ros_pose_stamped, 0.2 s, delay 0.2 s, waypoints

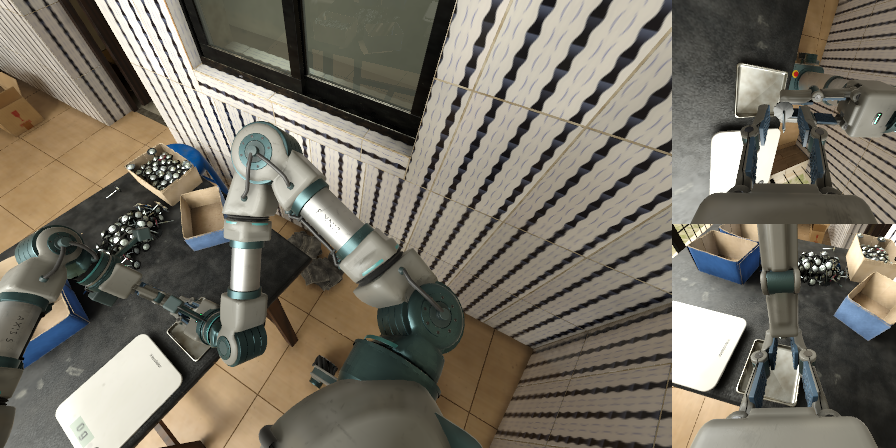R 471 -53 131, 88 7 -47, 14 -98 11, 16. L 495 -48 158, -47 -18 -86, -87 -7 49, 35. Base. Camera 86 -61 790, 28 -45 -85, -85 -53 0
right_pose: {position: {x: 0.4707, y: -0.0532, z: 0.1314}, orientation: {x: 0.854, y: 0.086, z: 0.513, w: 0.010}}
right_gripper: {position: 0.0163}
left_pose: {position: {x: 0.4952, y: -0.0481, z: 0.1579}, orientation: {x: 0.722, y: -0.641, z: -0.121, w: 0.231}}
left_gripper: {position: 0.0351}
base: {forward: 0.0000, left: 0.0000, turn_left: 0.000}

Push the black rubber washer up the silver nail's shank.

right_pose: {position: {x: 0.4705, y: -0.0528, z: 0.1317}, orientation: {x: 0.854, y: 0.087, z: 0.513, w: 0.010}}
right_gripper: {position: 0.0138}
left_pose: {position: {x: 0.4950, y: -0.0477, z: 0.1580}, orientation: {x: 0.720, y: -0.645, z: -0.125, w: 0.225}}
left_gripper: {position: 0.0001}
base: {forward: 0.0000, left: -0.0001, turn_left: -0.001}
